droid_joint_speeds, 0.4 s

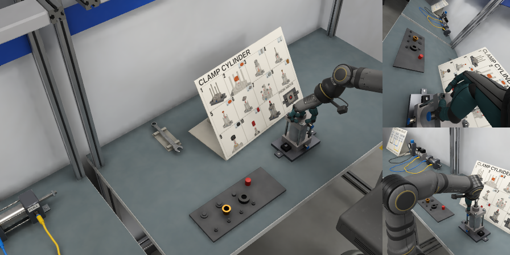R joints -11 -5 -7 117 35 45 -63, 432 108 144, 0 0 -100, 67 74 0, 11, tips 14 23 91, 14 56 92, 5 36 62. Torso joints 511. Base. Camera -191 990 1220, 56 -40 -72, -61 -79 -3

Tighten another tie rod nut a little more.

[0.03, -0.11, 0.05, -0.29, -0.24, 0.29, 0.41, 0.87, 0.000, 0.000, 0.000, 0.000, 0.000, 0.000, 0.000, 0.000, 0.000, 0.000, 0.000, 0.000, 0.000]
